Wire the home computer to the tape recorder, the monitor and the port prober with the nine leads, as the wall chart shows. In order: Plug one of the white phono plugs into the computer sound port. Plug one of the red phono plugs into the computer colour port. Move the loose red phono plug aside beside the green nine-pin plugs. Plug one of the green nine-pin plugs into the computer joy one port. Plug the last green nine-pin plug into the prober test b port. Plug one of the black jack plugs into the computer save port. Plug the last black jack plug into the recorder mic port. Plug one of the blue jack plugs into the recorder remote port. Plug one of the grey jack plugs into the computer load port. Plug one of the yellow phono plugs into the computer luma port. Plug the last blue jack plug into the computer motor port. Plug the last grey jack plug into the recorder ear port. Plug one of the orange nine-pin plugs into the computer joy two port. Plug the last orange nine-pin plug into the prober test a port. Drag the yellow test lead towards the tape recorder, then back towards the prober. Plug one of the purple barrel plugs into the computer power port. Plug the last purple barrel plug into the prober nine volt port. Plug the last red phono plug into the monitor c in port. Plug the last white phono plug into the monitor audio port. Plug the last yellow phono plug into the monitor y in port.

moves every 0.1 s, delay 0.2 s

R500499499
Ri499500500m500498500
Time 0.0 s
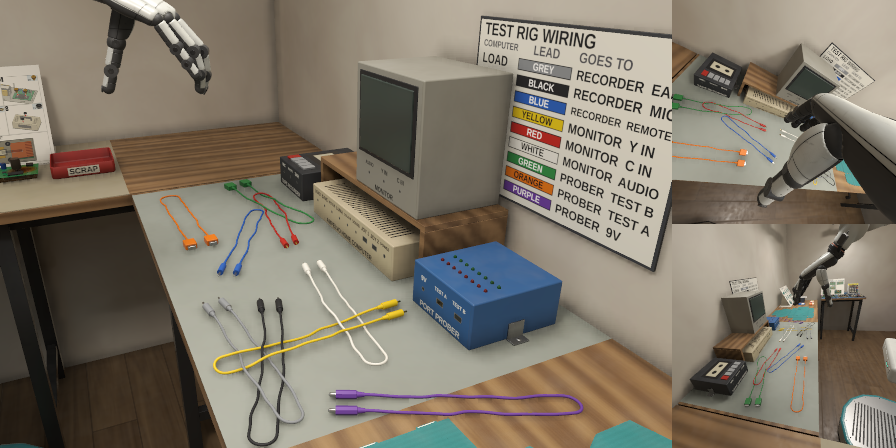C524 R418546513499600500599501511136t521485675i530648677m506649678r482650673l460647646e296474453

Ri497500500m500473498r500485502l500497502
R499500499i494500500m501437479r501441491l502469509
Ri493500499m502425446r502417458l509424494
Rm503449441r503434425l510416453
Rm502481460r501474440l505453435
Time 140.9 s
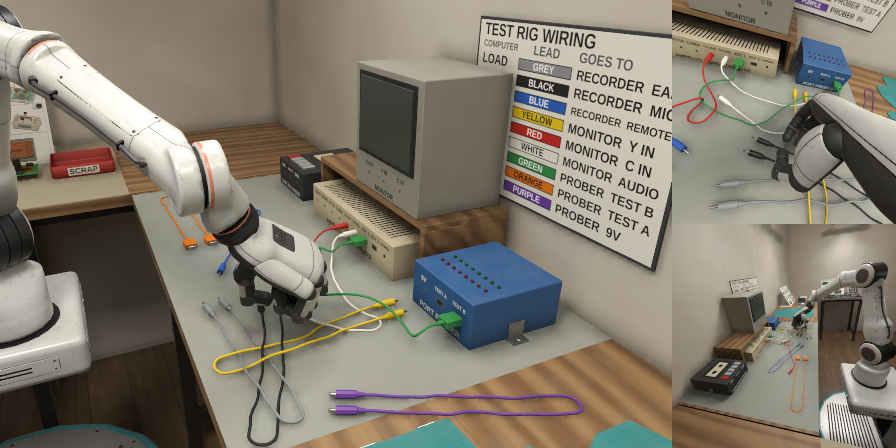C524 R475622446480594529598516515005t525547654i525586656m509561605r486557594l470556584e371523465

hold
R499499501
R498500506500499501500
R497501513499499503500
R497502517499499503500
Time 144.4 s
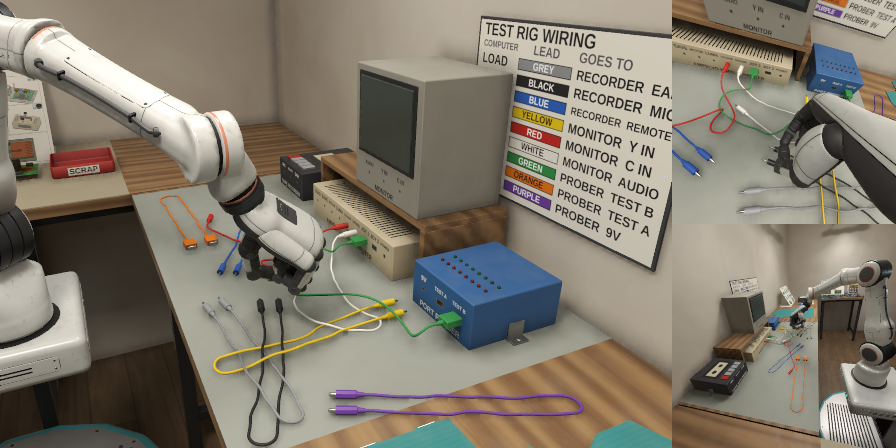C524 R474617456475593527596521517000t524556655i527574657m509562597r486558586l469557578e368521469

hold
hold
R500507499500501500500t500501499i500500499r500500501
R500514497500503500500t500496500i500505500m500500503r500500503l501500502
R501520495501504500500t500492500i499511500m500500507l501499506
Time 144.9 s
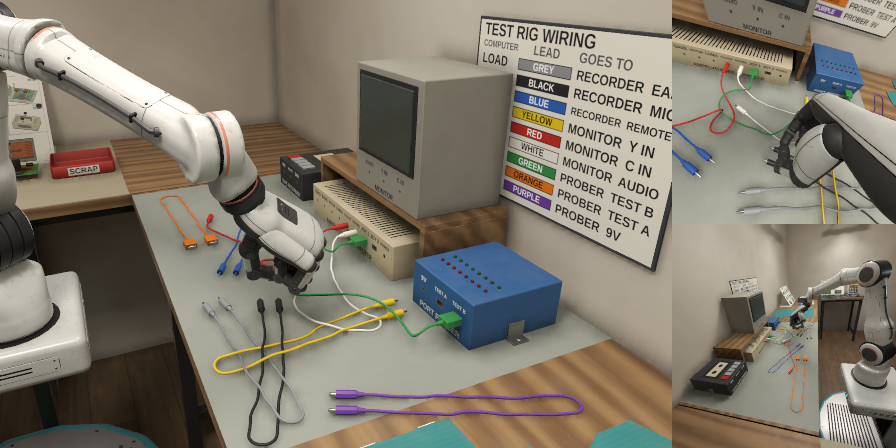C524 R474617456475593527596521516000t524556654i527574657m509562597r486558586l469557578e368522469

R501520495501504500500t500491500i499511500m500500508r500500503
R501519497i499507500m500499504r500500503l500499503
R500515500t500498500i499503500m500500502r500500503l500500502
R499511501r499500503l500500501
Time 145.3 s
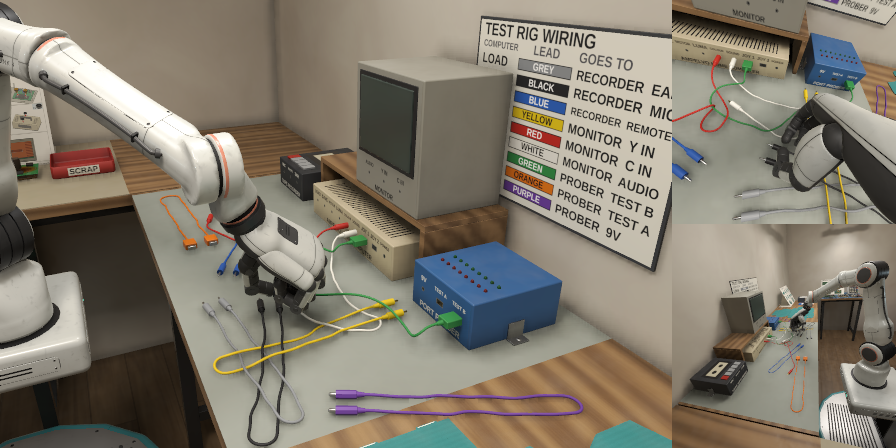C524 R475625455476592530597521512003t524549654i526584657m509562604r486558590l470556583e371522468

R499507502r500499502
R499504502
Ri500500501
hold
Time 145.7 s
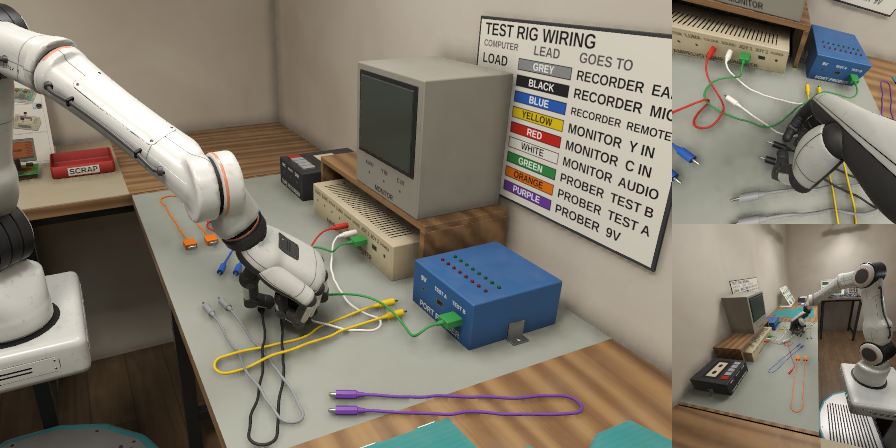C524 R475630455477593530597521512006t524547654i525586656m509562606r486557593l469556585e372523467

hold
Ri499501502
Rt500505500i500497501
Ri500496501
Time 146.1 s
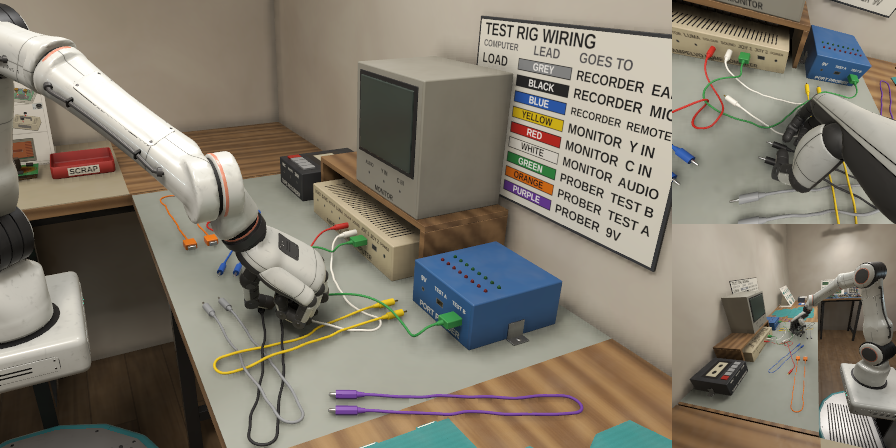C524 R475630455477593530597520511006t524547654i525585656m509562606r486557594l470556585e372523467

R498503501t500504500
Rt500503500i500501500
Rt500503500i500501500
Rt500503500
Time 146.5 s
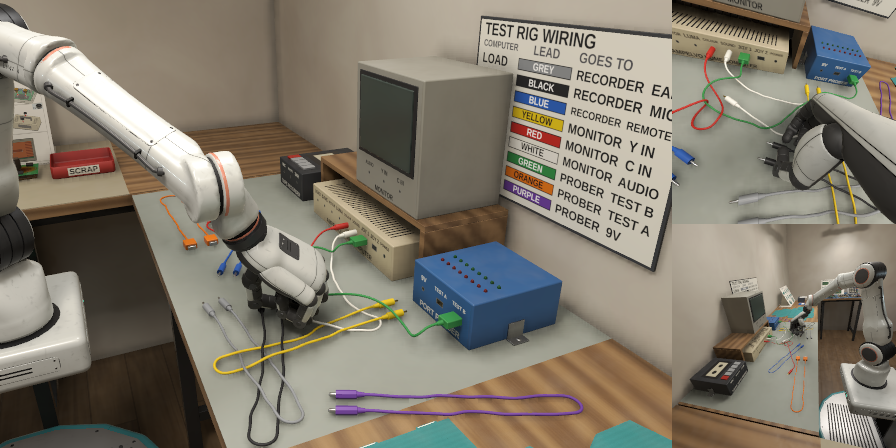C524 R476630455477593529597520511000t524552654i525583657m509562606r486557594l470556585e372523467

Rt500500499i500499500m499500499
Rt501502498i501496499m500500497r500500498l501500498
Ri500496499m500500496r500501497l501500497
Ri500496499r500501497
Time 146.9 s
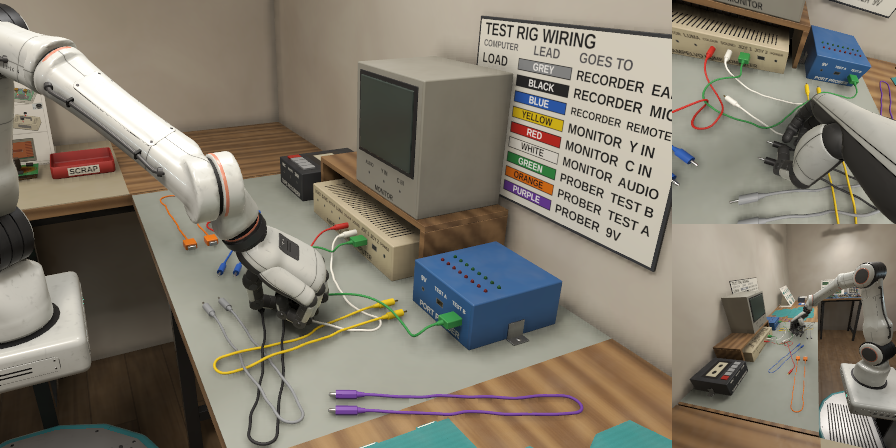C524 R475630455477593529597520511000t524554654i526584656m509562606r486557594l470556585e372523467

Rt500502500m500500497r499500497l500501498
Ri501496499
R497499501t500503499i501495499m500500498r500500498l500500498
R497495501t500504498i501494498
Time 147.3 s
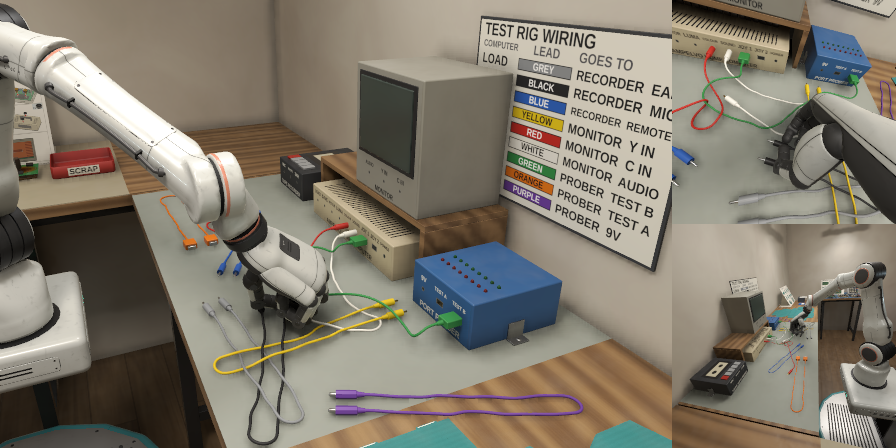C524 R476630455477593529597520511000t525555653i526583655m509562601r486558590l470556581e372523467

R497490502t501505498i501494498m500500499r500501499
R498485502t501506497i501493497m500500499
R499482503t501507497i501493497m500500499r500501499l501501499
R500483504t501508497i501492497m500500499
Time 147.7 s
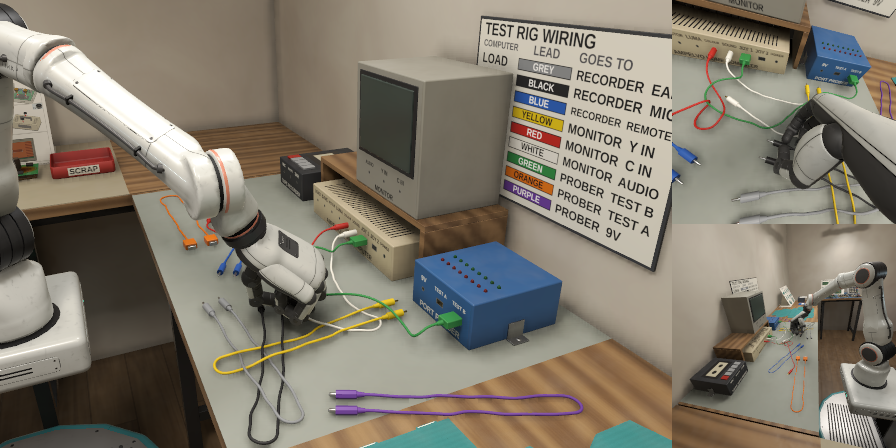C524 R475628455477593530597521511000t525555654i526582656m509562599r486558588l470556580e371523467

R500486504t501508496i502491496m500500499r500500499
R499490504t501510496m500500499l500500499
R499493502t501511495i502490495m500500499r499500499
hold
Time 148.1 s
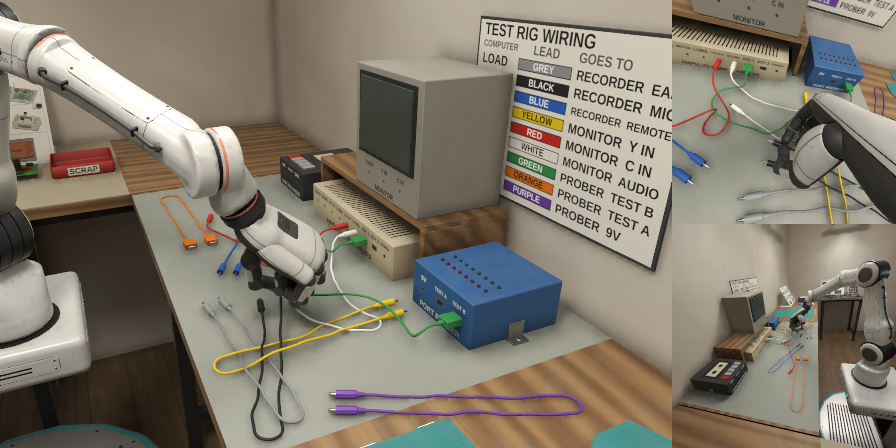C524 R475621457477593529597521511000t525555654i526581656m509562598r486558587l470557579e368522469

Rt501512494i501489494m500500499r500501499
hold
Rt502513493i502488493m500500499r500501499l501500499
hold
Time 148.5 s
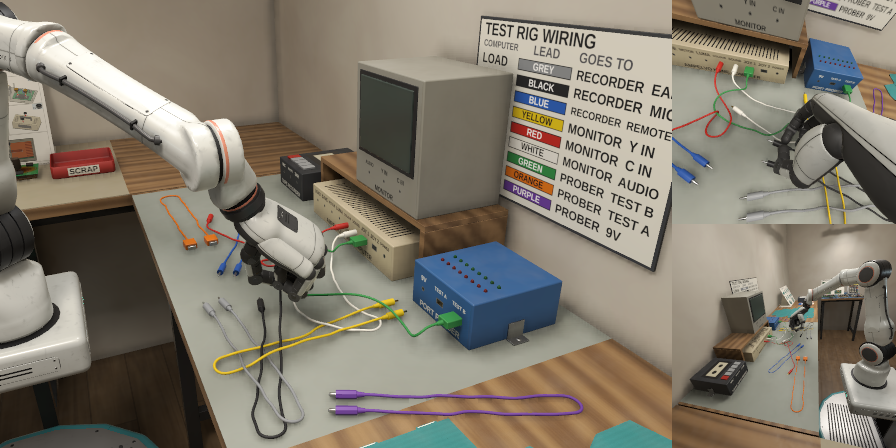C524 R475620457476593529597521512000t524555655i526581656m509562597r486559586l469557578e368521469

Rt502514493i503487493m500500498r500500499
R500497505500501500500
R501494512500503499500t502515492i502486492r500500499l500501499
R504490521500506498500
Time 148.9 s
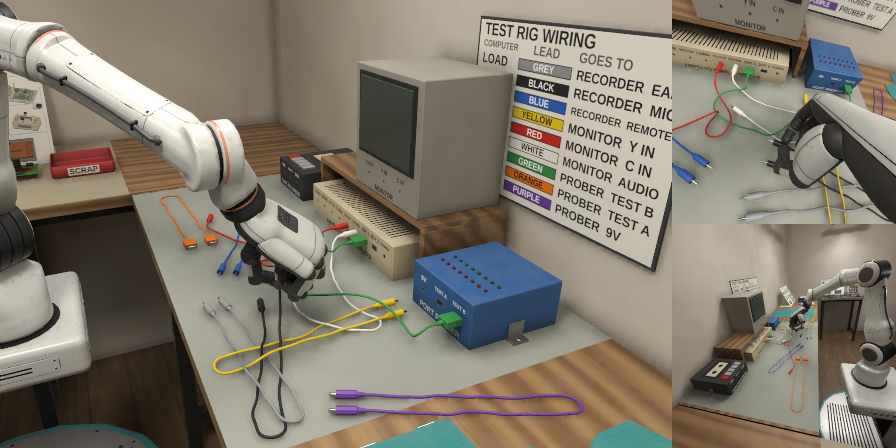C524 R475620457476593530597521511000t525555655i527581656m509562595r486559585l470557577e368521469

R506488529499511498500t503516491i503484491m500501499r499501498
R507487534499514497500
R508487535500516496500
R508487534500515496500t502518490i503483490m500500499r500500499l501500499
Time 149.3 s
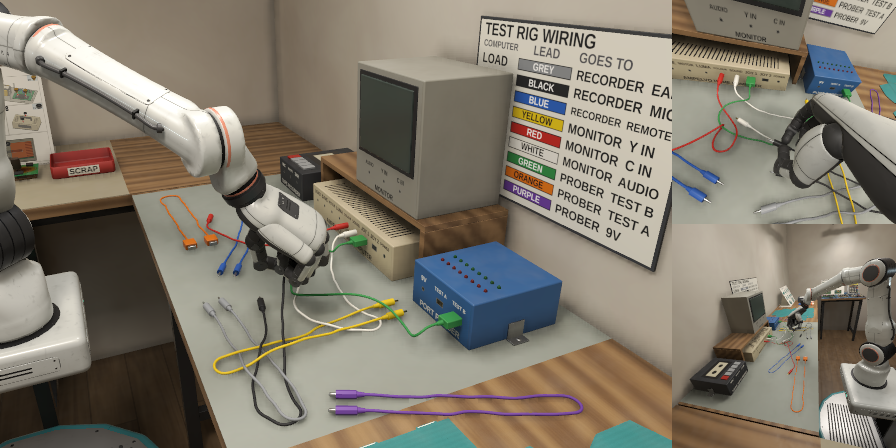C524 R477616467482593532598519499000t525556654i526581656m509563594r486560584l469558576e361519474

R508488531500514497500
R507490529500513497500
R506491527500512497500t503519489i504482489m500500499r500501499l500500499
R505492526501511498500
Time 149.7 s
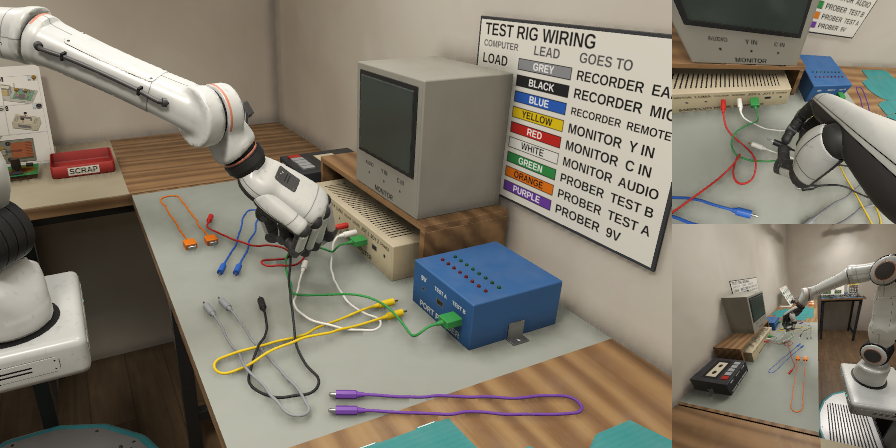C524 R482611481494594534596515477000t525556654i526581656m509563593r486559583l469558575e354518478

R505492525501511498500t503520488i504481489m500500499r500501499
R504494524500510498500
R503495524500510498500t503521488i504480488m500500499r500500499l501501499
R501497524501510498500t503522487i504479487
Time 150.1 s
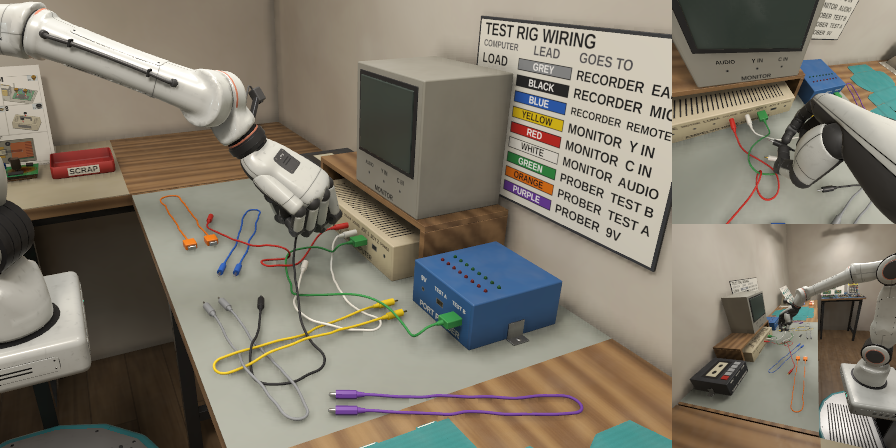C524 R485608492502594535592512462000t525556654i526581656m509563592r486560582l469558575e351518479

R500498524501510498500
R499499525500510498500t504522486i503478486m500501499r499501499l500500499
R497500525500510498500
R495502526501510498500t504523486i503477485m500500499r500501498
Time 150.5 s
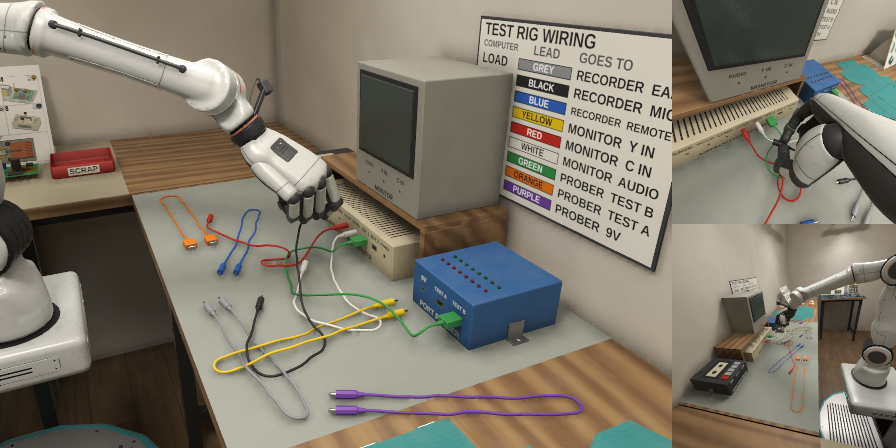C524 R486607503510594534585509448000t525556654i528581657m509563591r486560581l469559574e350518480

R494504527501511498500
R492506528500512498500
R489509528500513497500
R485512530501514497500
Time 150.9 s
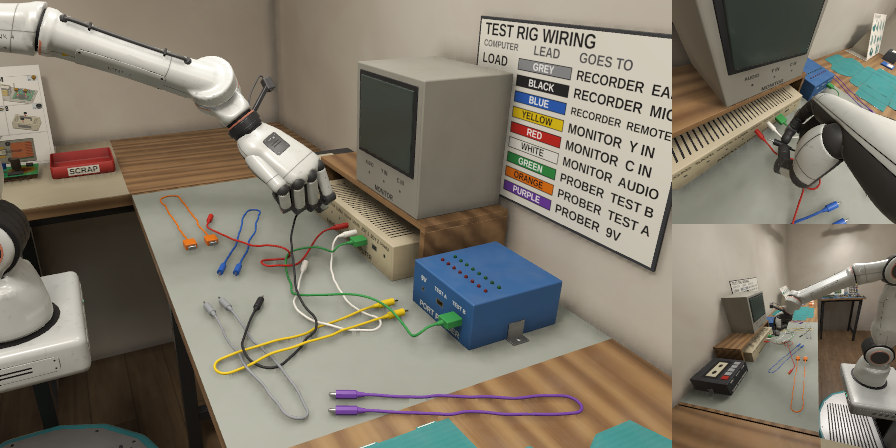C524 R485608513517593532577507437000t525556654i527581657m509564590r486561580l469559573e350518481

R483516533501515498500
R485518537501517497500
R488520540501518497500
R495518535501515498500
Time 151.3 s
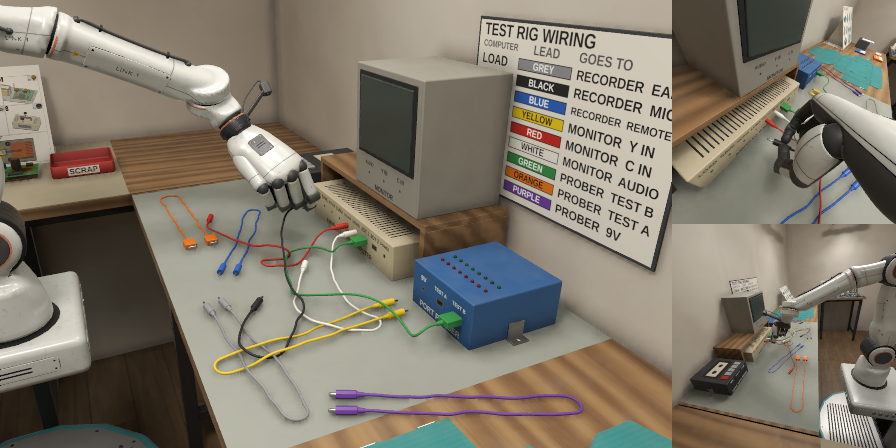C524 R478614527529592526560504420000t525556654i527581657m509563590r486561580l469559573e355519485

R505515527500511499500
R512510516500506500500
R513506509
R510502504
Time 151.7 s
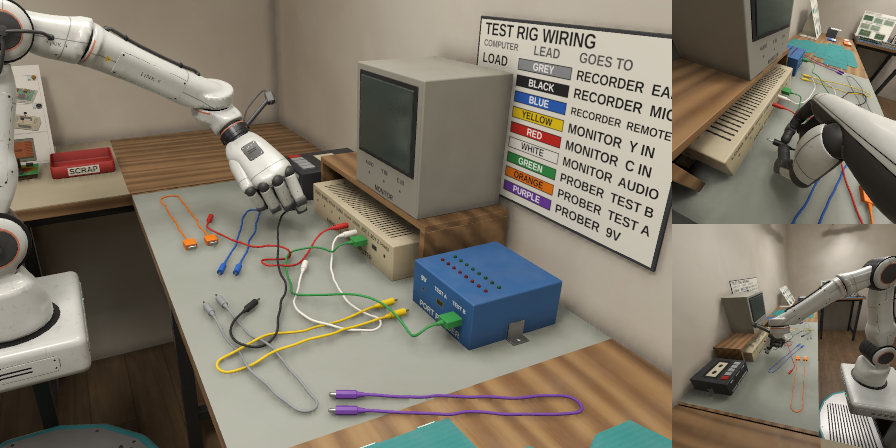C524 R478620540537591519544501410000t525556654i527581657m509563590r486561580l469559573e363521494

hold
hold
hold
hold
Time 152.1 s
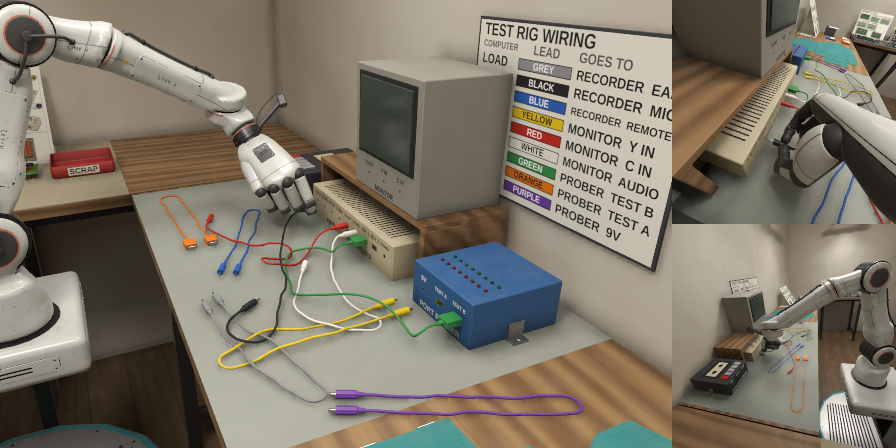C524 R482622543537591519542502409000t525556654i527581657m509563590r486561580l469559573e368523498

hold
R499499498
hold
hold
hold
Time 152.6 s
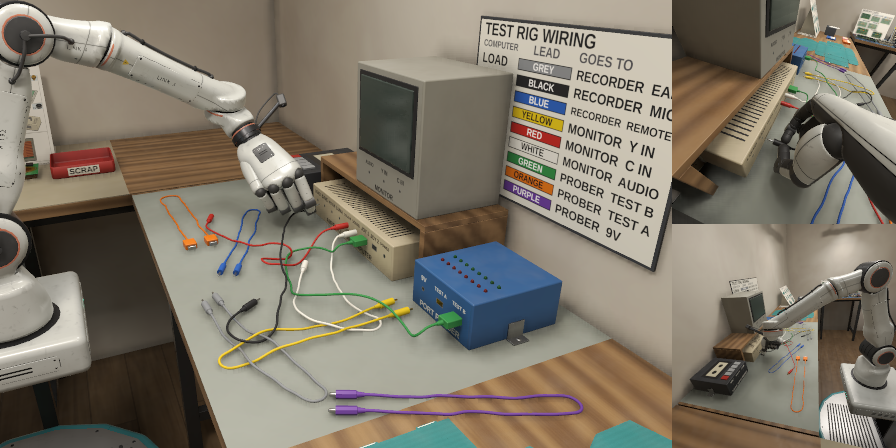C524 R482622542537591519542502409000t525556654i527581657m509563590r486561580l469559573e367523498

R501498500499502504500
R503498501497504509500
R503499501496504510500
R503500501496503509500
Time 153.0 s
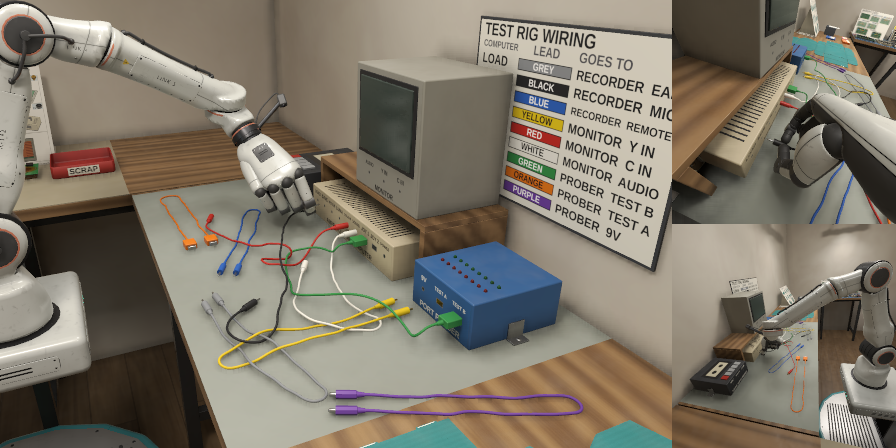C524 R482622542534593517541502409000t525556654i527581657m509563590r486561580l469559573e370524500

R502499501
R502499501
R501499500
hold
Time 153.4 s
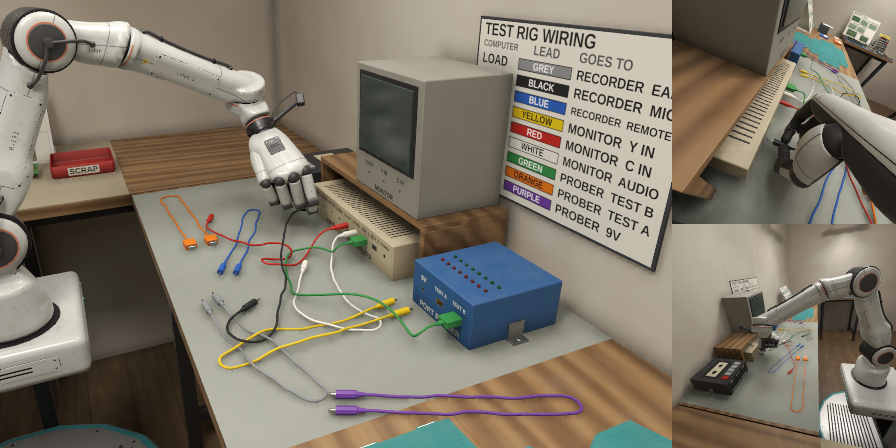C524 R483622543524596512537502407000t525556654i527581657m509563590r486561580l469559573e374526503

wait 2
R499499500
R499498501
R500498501
R501499501
